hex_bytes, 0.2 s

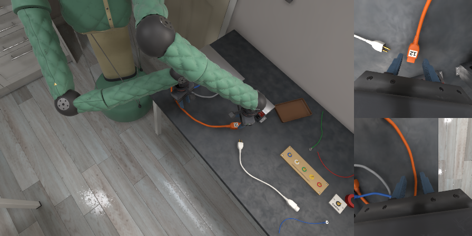R 102 969 511, 20 97 -17, -70 1 -72, 36. L 377 977 421, 0 100 1, -9 -1 100, 52. Base. Camera 1053, 6 91 40, 100 -6 0

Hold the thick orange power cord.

7CA8138B3800800800AC87FD7FC869800800800876800800800
